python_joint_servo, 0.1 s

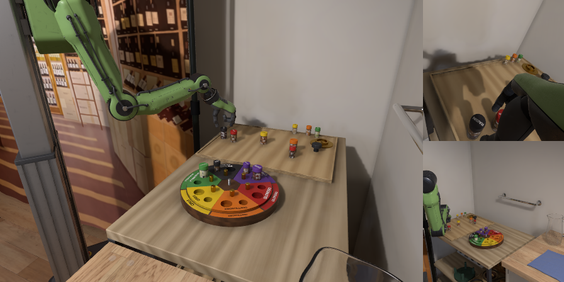R joints 12 0 93 -66 23, 569 -146 82, 7 23 -97, 95 -31 -1, 27, tips 15 17 124, 15 76 126, 6 43 74, -10 41 66. Torso joints 889. Base. Camera 52 -1063 444, 41 83 -38, 89 -45 -2
arm.servo_j([0.207, 0.006, 1.618, -1.146, 0.403])
arm.gripper.move(0.027)
arm.move_thumb(0.015, 0.017, 0.124)
arm.move_index(0.015, 0.076, 0.126)
arm.move_middle(0.006, 0.043, 0.074)
arm.move_ring(-0.010, 0.041, 0.066)
torso.move(0.889)
base.move(0.000, 0.000, 0.000)

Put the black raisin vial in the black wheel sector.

arm.servo_j([0.214, -0.001, 1.608, -1.140, 0.392])
arm.gripper.move(0.028)
arm.move_ring(-0.010, 0.040, 0.065)
